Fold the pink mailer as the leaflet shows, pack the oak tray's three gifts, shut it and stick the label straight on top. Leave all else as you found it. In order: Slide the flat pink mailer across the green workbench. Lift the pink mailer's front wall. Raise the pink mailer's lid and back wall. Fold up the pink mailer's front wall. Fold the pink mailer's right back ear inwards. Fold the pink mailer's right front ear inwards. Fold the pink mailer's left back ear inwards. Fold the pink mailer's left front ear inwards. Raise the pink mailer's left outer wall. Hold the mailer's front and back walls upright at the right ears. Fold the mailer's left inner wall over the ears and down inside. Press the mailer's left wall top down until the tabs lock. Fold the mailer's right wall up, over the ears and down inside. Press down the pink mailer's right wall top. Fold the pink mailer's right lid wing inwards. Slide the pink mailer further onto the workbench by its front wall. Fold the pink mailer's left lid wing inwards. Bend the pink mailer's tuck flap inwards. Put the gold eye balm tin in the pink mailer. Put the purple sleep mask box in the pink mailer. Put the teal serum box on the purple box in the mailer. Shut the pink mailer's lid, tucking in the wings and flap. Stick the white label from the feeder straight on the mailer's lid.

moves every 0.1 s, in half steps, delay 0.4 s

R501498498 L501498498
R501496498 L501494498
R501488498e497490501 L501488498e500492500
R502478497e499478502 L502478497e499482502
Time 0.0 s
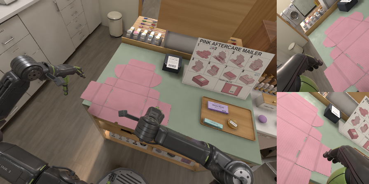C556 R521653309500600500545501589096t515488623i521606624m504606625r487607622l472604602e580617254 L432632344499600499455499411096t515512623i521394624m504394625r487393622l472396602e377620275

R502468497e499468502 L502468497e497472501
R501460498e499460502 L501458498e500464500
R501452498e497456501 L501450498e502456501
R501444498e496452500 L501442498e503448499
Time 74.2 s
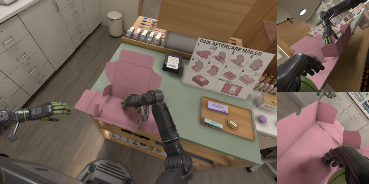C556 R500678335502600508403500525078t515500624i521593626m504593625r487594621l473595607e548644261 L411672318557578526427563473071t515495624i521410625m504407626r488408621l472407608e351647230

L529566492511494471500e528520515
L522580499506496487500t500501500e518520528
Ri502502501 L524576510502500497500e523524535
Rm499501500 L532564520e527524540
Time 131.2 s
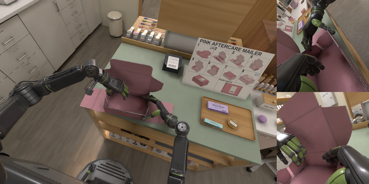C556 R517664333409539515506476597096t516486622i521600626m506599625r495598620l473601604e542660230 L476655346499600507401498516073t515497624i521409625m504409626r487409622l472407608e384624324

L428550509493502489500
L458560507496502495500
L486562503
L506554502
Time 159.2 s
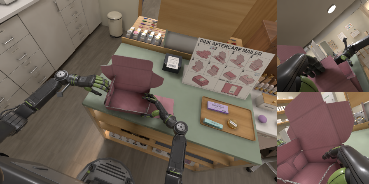C556 R516667334409538516505472596096t518502625i521600625m506627620r498614617l472596606e540661232 L461655349575565487436576511061t515492625i521415626m504415626r487414622l473412609e371648300

Lt500499500i500501500m500501500r500501500l500501500
L509508501t500489500i500513501m500512500r500512500l500513500
Rt500493499 L519514500
Rt500494499 L523520498501498503500t500489500i500512500m500512500r500512500l500511500
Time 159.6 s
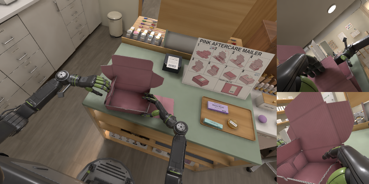C556 R516667334409538516505472596093t519505626i521600625m506627620r498615617l472596606e540661232 L461656349575565487436576511062t515492625i521414625m504415625r487414622l473412609e371648300

Rt500496500 L522522499501498506500t500497500i500506500m500505500
L519522500t500497500i500506500m500503500
Rt500502500r499498501 L516522501500500507500t500501500i500501500m500501500e502498504
Rt500501500 L513522501500500507500t500492499i500505499m500503500e500496504
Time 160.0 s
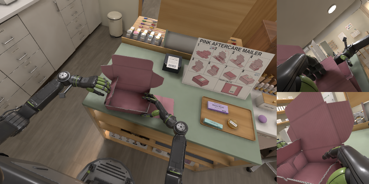C556 R516667334409538516505472596096t519500625i521600625m506627620r498615617l472596606e540661232 L464657349575565487436576510041t515481625i521424626m504427625r487426622l473425609e373649300

Rt499501500 L509522501502500508500t501488497i500507498m500505499r500505500l500505500
Rt499501500 L508522503501500510500t500493498i500504499m500504499
Rt500501500 L508522503501500510500t500495499m500505499l500504500
Rr500499501 L509522501501500510500
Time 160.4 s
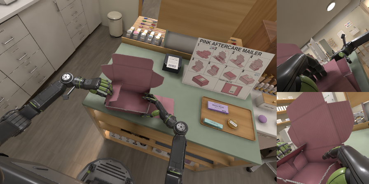C556 R516667334409538516505472596096t519500625i521600625m506627620r498615617l472596606e540661232 L466660349573567488434574511035t515479625i521429625m504427625r487429622l473427609e374648301

L509524501500500512500t500498500r500502499
L508522503498500511500
hold
hold
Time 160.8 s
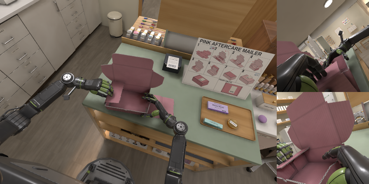C556 R516667334409538516505472596096t518501625i521600625m506627620r498616617l472596606e540661232 L467662349570571489430570512030t515473623i521430625m504427625r487432622l472432609e373648302

Rr499499500 Lr500501500
hold
Rt501507500
Rt502513500
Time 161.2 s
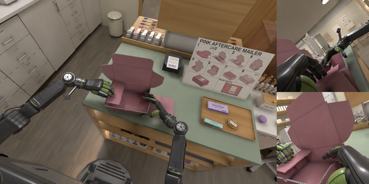C556 R516667334409538516505472596096t519501625i521600625m506628620r498616617l472596606e540661232 L467663349567573489428568512029t515473623i521430625m504428625r487432622l472432609e373647302

Rt502513500
Rt502513500
Rt501512500
Rt501508500
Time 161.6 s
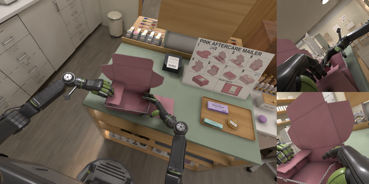C556 R516667334409538516505472596094t519505625i521600625m506628619r498616616l472596606e540661232 L467663349567573489428568512029t515473623i521430625m504428625r487432622l472432609e373647302

Rt501505501
Rt501505501
Rt501503500
hold
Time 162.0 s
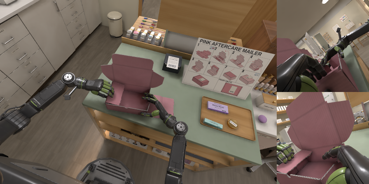C556 R516667334409538516505472596084t520515625i521600625m506628619r498616616l472596606e540661232 L467664349567573489427568512029t515473623i521430625m504429625r487432622l472432609e374647302

hold
L510512506503500525500
L517512511508500548500
L519510512508500555500m500502500
L516510512506500554500m500501500
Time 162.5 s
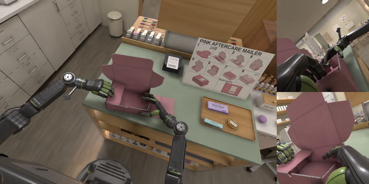C556 R516667334409538516505472596083t521516626i521600625m506628619r498616616l472596606e540661232 L467664349567574489427568512029t515473623i521430625m504429625r487432622l472432609e374647302

L511512509507498549500
L507512507508498543500
L504512505507498538500
L501514506504500531500t499496500i500503500m500502500r500501500l500502500
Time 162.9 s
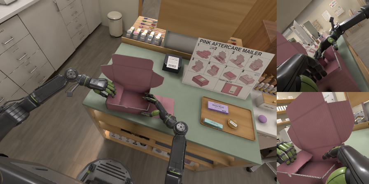C556 R516667334409538516505472596083t521516626i521600625m506628619r498616616l472596606e540661232 L469665350541591493410542515029t517474623i521431625m504430625r487432622l472432609e375638312

L497514505503500525500
L495512504503500518500r500501500
L495510504501500513500t500497500i500504500m500502500r500502500l500502500
L495508504500500507500m500504500r500501500
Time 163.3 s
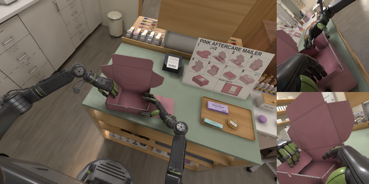C556 R516667334409538516505472596083t521516626i521600625m506628619r498616616l472596606e540661232 L469667350513599498402513516027t516473623i521431625m504430625r487432622l472433609e379631318

L497506505500500504500t500498500i500504500l500502500
L498504503t500496499i500505499m500504499r500501500l500502500
L498500503t500495499i499506499m500504499l500503500
Lt500494498m500504499r500501500
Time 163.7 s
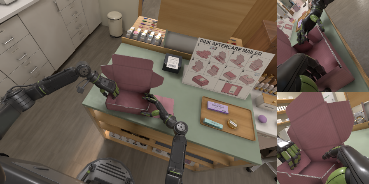C556 R516667334409538516505472596083t521516626i521600625m506628619r498616616l472596606e540661232 L468669351502600500401502516021t515469623i521433625m504432625r487434622l472435609e381630320

Lt501494498i500506498m500504499r500501500
Lt501493498i500507498m500505499r500502500l500501500
Lt501493498i500507498
Lt501492498r500502499
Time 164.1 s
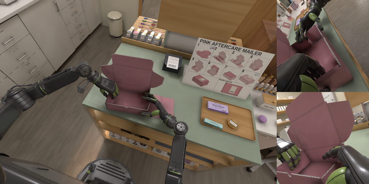C556 R516667334409538516505472596083t521516626i521600625m506628619r498616616l472596606e540661232 L467669351500600500401500516015t515466623i521436625m504436625r487435622l472438609e381630320

Lt501491497i500506498m501504499r500502499l500501500
Lt501490497i500507498
L505500503t501489497m500504499l500501500
L506500506t501488496i499507498m500504499l500501500
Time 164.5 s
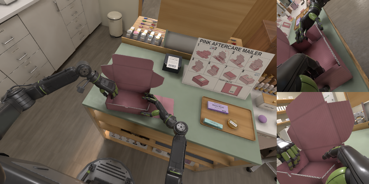C556 R516667334409538516505472596083t521516626i521600625m506628619r498616616l472596606e540661232 L467669351500600500401500516010t516464622i521439624m504439625r487437622l472439609e381630320

Lt501487495i499507498m500504499l500502500
Lt501485495i499508498m500505499
Lt501484494i500509497m500505498r500501500
Lt502483493i500509497m500505498l501502500
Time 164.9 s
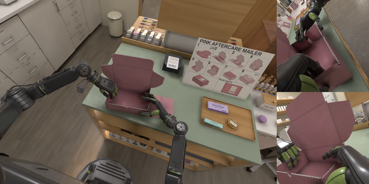C556 R516667334409538516505472596083t521516625i521600625m506628619r498616616l472596606e540661232 L467669351500600500401500516006t516462622i521442624m504441624r487438621l472441609e381630320

R500520500t500498500m498497502 Lt502481492i500510496m500506497
R500512500t500499500m499499501r500499500 Lt502480492i499511497r500501500
R500502500t500499500i500501500m500501499r500501499l500501500 Lt502479491i499511496m500507497l501502499
R500494500t500497499i500504499m500503497r500504497 Lt502477490i499512495r500501500
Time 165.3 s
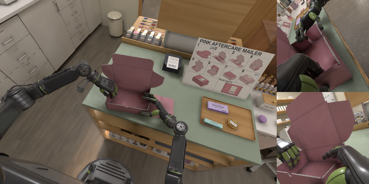C556 R516667334409538516505472596082t521516625i521600625m506628619r498616616l472596606e540661232 L467669351500600500401500516004t515462622i521443624m504442625r487439621l472442609e381630320

R500484500t500494499i500505498m499503496r500505497l501502499 Lt503476489i499513495m501508497r500502500l500502499
R499472497t498477498i500515492m498504493r496516486l501509495 Lt503475489
R498458496497500501500t497467495i500528482m497501493r495517485l499517488 Lt503474488i499514495r500502500
R496446500497500493500t496465489i500522484m497498495r496509492l499525478 Li499515493m501509496r500502499
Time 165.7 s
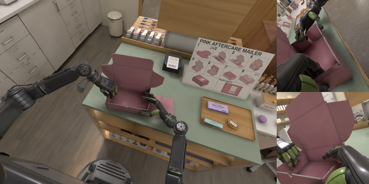C556 R516667334409538515505475597085t521515625i521601625m507630618r498617616l471598606e541660232 L467669352500600499401500516004t515461623i521443625m503442624r487440621l472442609e382630320

R492440505496498481500t497471483i500512490m498498497r497501499l498519481 Lt503474487i499517493r500503499
R488442511494494465500t496483487r497498502l498511488 Lt503473486
R483450515492492452500t498492492m499499499r497498502l499503496 Lt503472485m500510495
R481458519490492444500t499497497r497499501l500501499 Lt503471485i499518492
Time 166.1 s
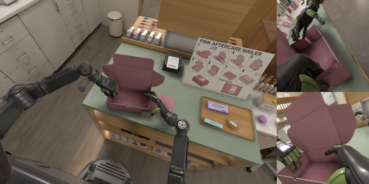C556 R516661335409539514505478597096t519487622i521623613m506633610r493633602l471610598e545659232 L468669352500600499401500517003t516461623i521442625m504442625r487441621l472443609e381630320

R477464521491492440500 Lt503470484i499519492m500511495
R477466521490490437500
R479470518491492443500
R486480510495496466500
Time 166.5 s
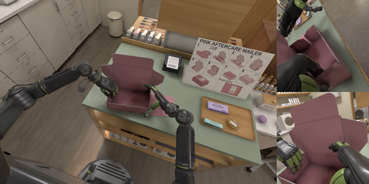C556 R514651337423563507496484599096t515464607i521629607m504631608r489631604l469625583e555649241 L468669352500600499401500516003t516460622i521442625m504442625r487442621l472443609e381630320

R494492501499498487500
hold
hold
hold
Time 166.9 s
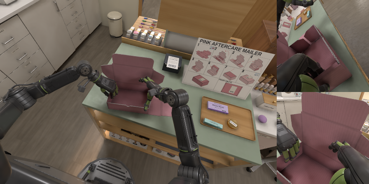C556 R512645341456590498485495599096t515463607i521629607m504630608r488631604l469625583e558638255 L468669352500600499401501516003t516460623i522442625m504443625r487442621l472443609e381630320

hold
R498498499
R497496498
hold
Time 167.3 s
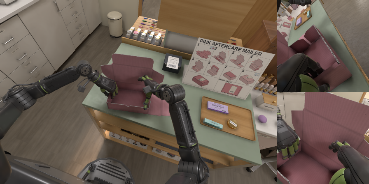C556 R511645341458591497484496599096t515463607i521629607m504630608r488631604l469625583e558638255 L468669352500600499401501516003t516460623i522442625m504443625r487442620l472443609e381630320

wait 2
Rt506504503i501501499
Rt535526510i502504498m500502501r500501500
Rt560559504i504507496m500513500r498505499l498499501
Rt559588484i504509494m500519496r497507498l495499501
Rt523600464i504509492m500515495r496510494l492499501
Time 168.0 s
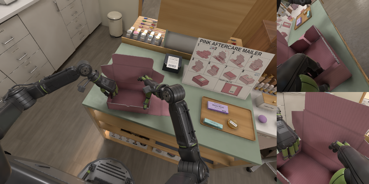C556 R511645341458591497484496599096t517464607i521630607m504630608r488631604l469625583e558638255 L468669352500600499401501516003t516460623i522442625m504443625r487442620l472443609e381630320

Rt481583463m500506498r497506497l493499501
Rt472547479i501503497
Rt482517494i498497504r499502499l498500500
Rt493496506i493475521m500479514r500490508l500497503
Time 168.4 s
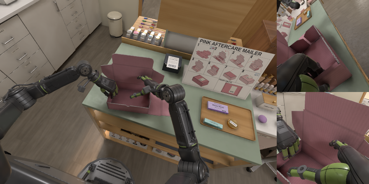C556 R511645341458591497484496599075t588555595i526640600m504649604r484640601l464624584e558638255 L468669352500600499401501516003t516460623i522442625m504443625r487442620l472443609e381630320

Rt491479513i490444531m500426517r502450521l503475517
Rt481466511i494419521m502401482r506409500l511434512
Rt470458500i498432506m502424454r507415460l515423480
Rt473465493i500462497m503470457r504453447l512447459
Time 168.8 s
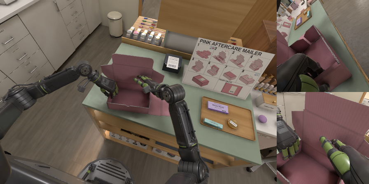C556 R511645341458591497484496599026t561599578i524635605m504645609r483641601l460623586e558638255 L468669352500600499401501516003t516460623i522442625m504443625r487442620l472443609e381630320

Rt481477493i500488497m501495481l508483467
Rt490489497m500499494l503498488
Rt494498497m500500498r500500498l501500495
R478500479501506487500t499499498l500501496 L495500490500504500500t502470484i498519491r501503499l501501500
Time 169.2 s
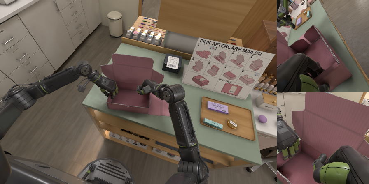C556 R511645341458591497484495599000t531555585i517550625m506544580r490541577l475540575e558638255 L468669352500600499401501516003t516460623i522442625m504443625r487442620l472443609e381630320

R442500449506516464500t499500498 L485500474500512500500
R416500431509522451500 L480500461500518500500
R409498431512522451500 L475502458502522501500
R412502449517520461500 L476502459502522501500
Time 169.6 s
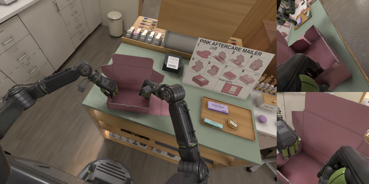C556 R510645340461592498486496599000t522544581i517548625m506544574r490540566l478538561e558638255 L468669351501600499402501518003t516460623i521442625m504443625r487443620l472444609e381630320

R413506469520518475500 L479502463499520502500t501472485i500522490l500501500
R413510485525514487500 L485502472499516502500e489496498
R414512498528510494500 L493502484e494494501
R420514504528508497500 Lt498469484i491516492l500501500
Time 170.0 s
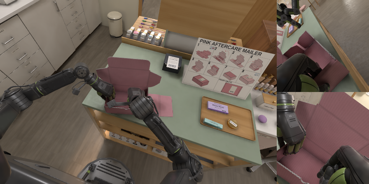C556 R493646328494599511499489599000t521544580i517548625m506544574r490540566l478539560e552640261 L463669344501600500405501531002t517460622i519441625m504444625r488445620l473444609e377630318

R426514505527506498500
R436516507522504499500 Lm500508496l502502499
R446516511517502499500 Li500519492m501509495r500503499l502502499
R450516511514500500500
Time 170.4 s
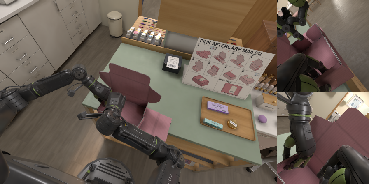C556 R476649327502595531506469595000t521544580i517548625m506544574r490540566l478539560e537646267 L461669340500600500408500538003t517462623i526444625m504444625r488444620l472444609e375629318

R453516511512500500500 Lt503470485m501510495l500501500
R467512508509500501500
hold
hold
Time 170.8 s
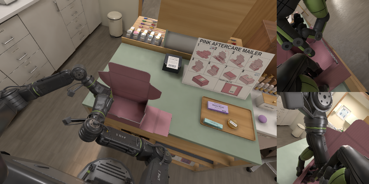C556 R463652330504590543508456590000t521544580i517548625m506544574r490540566l478539560e527650268 L461669340500600500408500538003t515461623i524443625m505444624r488444620l474445609e375629318

R501502498
hold
R503504499 L500502496500502500500t500477490i495515494m500507497
R504506500498498499500 L502502497500504500500t499482493i495512495m500505498r500501500
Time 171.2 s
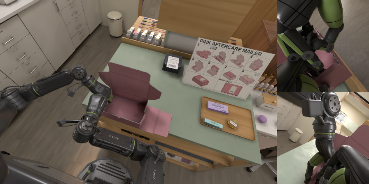C556 R458653332504588547508452588000t521544580i517548625m506544574r490540566l478539560e524651268 L461669340501600500408501538003t516461623i525443625m504444624r488444620l474445609e375629318

R506510499498498499500e513496501 L502502497501506503500t499486495i497510496
R507514500 L504502498502506501500t499488496i499509497m500504498
R508518503497498501500m500499500 Lt499490497i500508497m500503499l500499500
R508520503 Lt499491497i500507497m500502499l499500500
R508526503496498500500 Lt499492498i500506498l499499500
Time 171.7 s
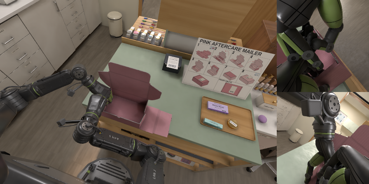C556 R458654332504588548507452587000t521544580i517548625m506544574r490540566l478539560e525651268 L461669340501600499408501540003t515462623i520443625m504443625r488444620l473445609e376629318

R506530502 Lt499493498m500501500
R506536502 L502492497503502499500i500505499
R506540502m500500499
R506536502 L506484494t502491497i500507498m501504499r500499501
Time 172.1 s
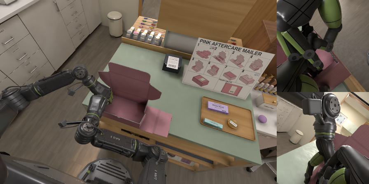C556 R459655332503587549506451587000t521544580i517548625m506543575r490540566l478539560e526651267 L461670340500600499409501542004t515463623i521443625m504444624r488445620l473445609e376630318

hold
R508528503m500500498 L507480493
hold
Lr500501500
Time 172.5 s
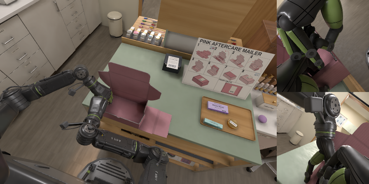C556 R458657332502586551506449586000t521544580i517548625m506544575r490540566l478539560e527652265 L460672341499600498409500542005t514462623i521442625m504443625r488444620l473445609e376630318

R508516505m500501501 Lt501493498i499506498m500503499
R510520504 Lt501494498i499505498
R510522504m500501502 Lt501495499
R510524504 Lt501495499i500504499m500502499
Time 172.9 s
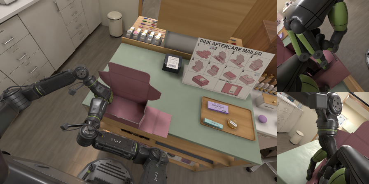C556 R458659331503587550505450586000t521544580i517548625m506543572r490540566l478539560e527652265 L461672341499600497409500542005t515462623i521442625m505443625r488443621l473445609e377630319

Rm500501503 Lt501496499
Rm500502503
hold
R510524506
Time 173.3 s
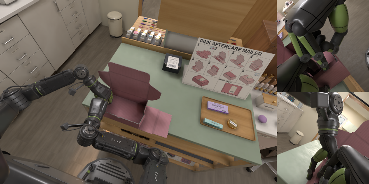C556 R458659331502586550505450586000t521544580i517549625m506542572r490540566l478539560e527652265 L461672341499600497409500542006t514463624i521442625m504443626r488444621l473445609e377630319

Ri500498499m499502502
Rm499503502 Lt501496499
hold
Ri500499500m500503503
Ri500500501m500502503
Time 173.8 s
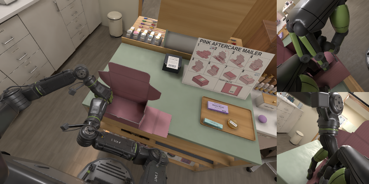C556 R458660331502586551505449586000t521544580i517549625m506543574r490540566l478539560e527653265 L461672341499600497409500542006t514464624i521442626m504443625r488444621l473445609e377630319

Ri500498500 Lt500498500i500502500m500501500
Ri501495499 Lt500501500i500499500m500499500
R510522506 Lt500502500i500497500m500497500r500497500l500497500
Ri501495498 Lt500504500i500496500m500495500r500495500l500495500
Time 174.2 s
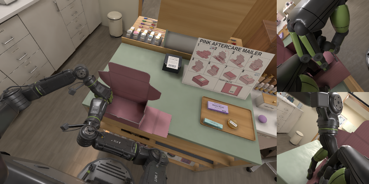C556 R458660331502586551506449586000t521544580i517550625m506544574r490540566l478539560e527653264 L461671341499600497409500541006t515464624i521442626m504443625r488444621l473445609e377630319

Lt500505500i500495500m500494500r500495500l500493500
Ri500497499 Li500497499m500495499r500495500l500492500
Ri500497499 Lm500498499
hold
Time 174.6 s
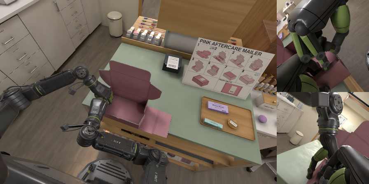C556 R458660331502586551506449586000t521544580i517548625m506544575r490540566l478539560e527653264 L461671341499600496409500541012t514466624i521438626m504439626r488441621l473442609e377630319

R510520506i500498499 Lm500501500
R510514506m500502501 Li499502499
R510504504
R510494504 Li500503499m500502500
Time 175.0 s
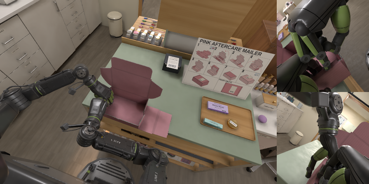C556 R458660331502586551506449586000t521544580i517547624m506544575r490540566l478539560e527653264 L461671341499600497409500541020t515470624i521434625m504435625r488436621l473434609e377630319

R508486503 Li500503500
R508478503e502486515 Lt501498499i500499500m499500500r500503500l500503500
R507478504i500501501 Lt501492498i500501500
Rm500502503 Lt501488497i500503499m500501499
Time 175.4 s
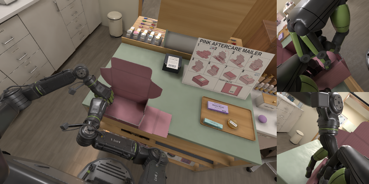C556 R458659331503587549506451587000t521544580i518545623m506544574r490540566l478539560e527652265 L461671341499600497409501542020t515471624i521435625m504435625r488436621l473434609e377630319

Ri500502501 Lt501488497i500505499m501503499
Ri499502501 Li500506499m501504499r500501500
Lt500494499l500501500
Rm500500501 Lm500503499r500501500
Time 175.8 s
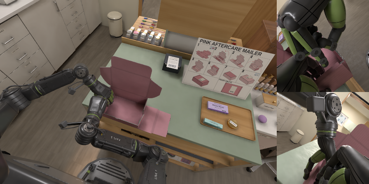C556 R459655331503588548506452587000t521544580i518545624m506544574r490540566l478539560e526651267 L461670340499600497409501542018t515468624i521434625m504435625r488438622l473437609e377629319

Lt500496499r500502500l500502500
R504502498506500499500 Lt501485495i500510497m500505498
R503502495517500499500 Lt503473488i499517494m500509497r500501500
R502502494524498499500 L504494498t504469484i499519492m500509496
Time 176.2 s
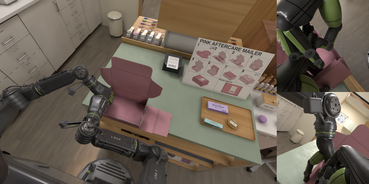C556 R459655331503588548506452587000t521544580i517547624m506544575r490540566l478539560e526651267 L461670340500600498409501542013t515465623i521436625m504438625r488439622l473438609e376629318

R500500493527498498500m500499499 L503496499t504473486i499520492m500510496r500501500l500501500
R500500493527500498500 Lr500502500
R500500493527500498500e512504489 Lm501510496l500502500
R500500493529500499500m500500499 L500498500t504473486i499521491m501511495r500503500
